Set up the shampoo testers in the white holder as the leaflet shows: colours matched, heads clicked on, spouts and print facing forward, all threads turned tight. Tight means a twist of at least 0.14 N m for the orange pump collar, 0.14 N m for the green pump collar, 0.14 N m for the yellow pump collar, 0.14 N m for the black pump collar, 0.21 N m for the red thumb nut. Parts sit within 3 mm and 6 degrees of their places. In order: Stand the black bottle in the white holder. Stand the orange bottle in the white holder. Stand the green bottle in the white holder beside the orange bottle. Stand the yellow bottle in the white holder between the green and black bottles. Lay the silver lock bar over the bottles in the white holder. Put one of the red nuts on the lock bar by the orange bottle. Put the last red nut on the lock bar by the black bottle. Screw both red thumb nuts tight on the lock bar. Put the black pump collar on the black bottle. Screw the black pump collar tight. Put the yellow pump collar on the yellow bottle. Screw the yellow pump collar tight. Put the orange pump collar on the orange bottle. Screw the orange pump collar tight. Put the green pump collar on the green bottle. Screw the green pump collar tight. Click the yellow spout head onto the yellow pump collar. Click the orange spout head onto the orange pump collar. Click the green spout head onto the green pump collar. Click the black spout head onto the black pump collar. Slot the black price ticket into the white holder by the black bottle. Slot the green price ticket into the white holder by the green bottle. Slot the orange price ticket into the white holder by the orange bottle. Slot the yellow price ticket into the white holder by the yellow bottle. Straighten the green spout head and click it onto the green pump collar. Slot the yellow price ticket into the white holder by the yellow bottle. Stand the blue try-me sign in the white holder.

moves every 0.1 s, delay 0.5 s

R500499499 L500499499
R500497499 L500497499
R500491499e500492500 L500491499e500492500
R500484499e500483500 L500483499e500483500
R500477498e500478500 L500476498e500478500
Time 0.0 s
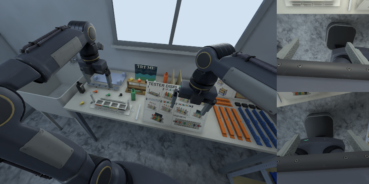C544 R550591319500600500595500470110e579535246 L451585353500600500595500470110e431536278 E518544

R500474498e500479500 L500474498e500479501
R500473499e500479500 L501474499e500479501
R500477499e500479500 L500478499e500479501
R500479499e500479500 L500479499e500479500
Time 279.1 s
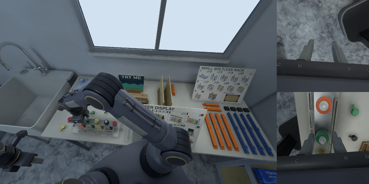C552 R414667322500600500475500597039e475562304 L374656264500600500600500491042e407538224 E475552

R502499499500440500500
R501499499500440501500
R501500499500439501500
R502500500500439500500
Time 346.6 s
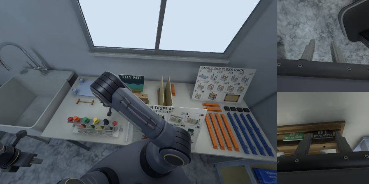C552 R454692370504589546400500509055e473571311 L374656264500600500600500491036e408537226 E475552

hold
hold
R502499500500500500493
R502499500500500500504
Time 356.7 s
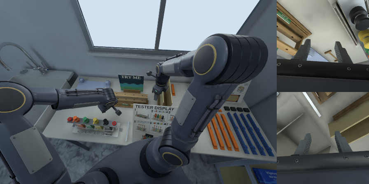C552 R537646355500600500557500582055e542533300 L454665347480593531414499449056e418560291 E475552

L510509510503512499500
hold
hold
L498499498500500500500
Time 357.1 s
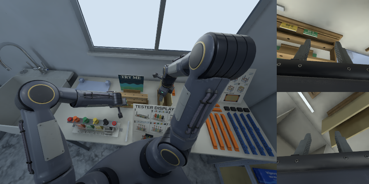C552 R541648356500600500557500582055e542533301 L467676358496590542400499493056e421572301 E475552

L499500499
hold
hold
hold
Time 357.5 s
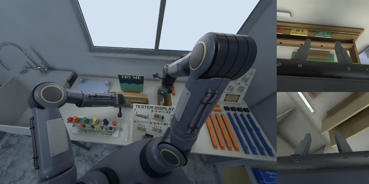C552 R541648356500600500557500582055e542533301 L471680363504589545400500509056e421575303 E475552

R498499498
hold
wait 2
L500510504
L501520510
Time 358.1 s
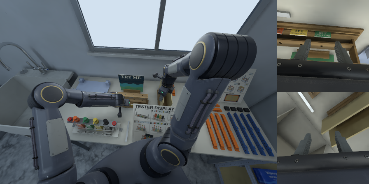C552 R541648356500600500557500582055e542533301 L471680363504589545400500509056e421575303 E475552

L501526513
L501524512
L501515506
L500505501
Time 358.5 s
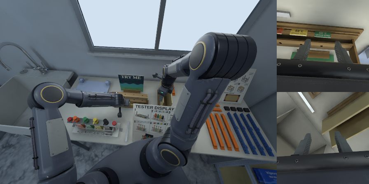C552 R540648356500600500557500582055e542533301 L471680363504589545400500509056e422576304 E475552

hold
L499499499500500499486
R499499499 L500499499
hold
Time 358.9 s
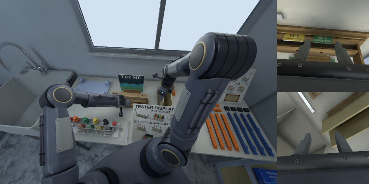C552 R540648356500600500557500582055e542533301 L471691368503589545400500509056e424584308 E475552

hold
hold
hold
hold
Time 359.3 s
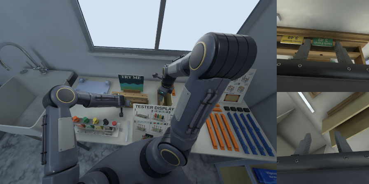C552 R540648356500600500557500582055e542533301 L471691368504589545400500509056e424584308 E475552

L499499499500500500493
L499499499500500500504
hold
hold
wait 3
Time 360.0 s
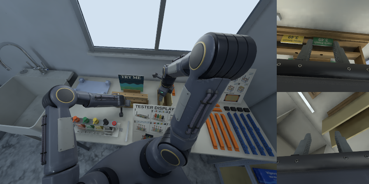C552 R540648356500600500557500582055e542533301 L471691368504589545400500509047e424584308 E475552

L500492498
L500484496
L502472487e494480490
L504462476e493470484
L505455471e493464479
L505451471e493463476
L504450475e493466474
L501450478e491468472
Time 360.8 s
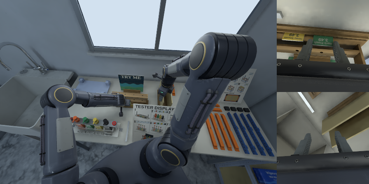C552 R540648356500600500557500582055e542533301 L472685366504589545400501509047e423579305 E475552

L493454474e486469467
L482462468e481471462
L472476463e478475460
L465487459e477478458
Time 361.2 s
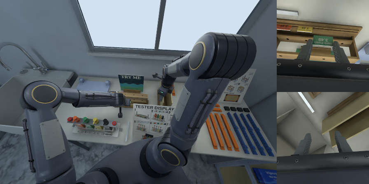C552 R540648356500600500557500582055e542533301 L473668356504589545400500509047e420564296 E475552

L463495459e479482458
L461498458e481484455
L461500458
L462500459
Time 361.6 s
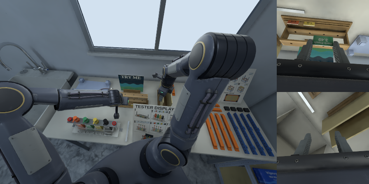C552 R540648356500600500557500582055e542533301 L469651345504589546400500509047e413552280 E475552

L461500459
L461501459
L462505460
L463510464500500501500
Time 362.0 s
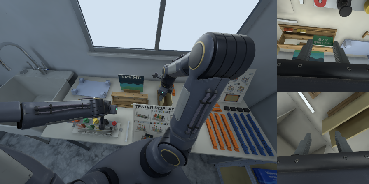C552 R540648356500600500557500582055e542533302 L452649326504589545400501509047e405544261 E475552

L469519475
L478526485e477514507
L482532492499500500500e458528516
L482539502e443546522
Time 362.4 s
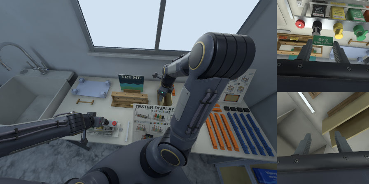C552 R540648356500600500557500582055e542533302 L435650309505589545400501509047e405539239 E475552

L482545511e438560526
L481547517
L479542518
L481533515
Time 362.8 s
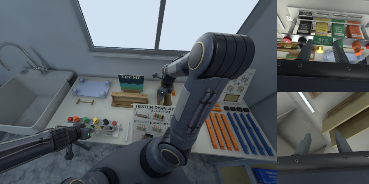C552 R540648356500600500557500582055e542533302 L425658302504589545400500509047e396544238 E475552

L486522510
L493511505
hold
L500500500
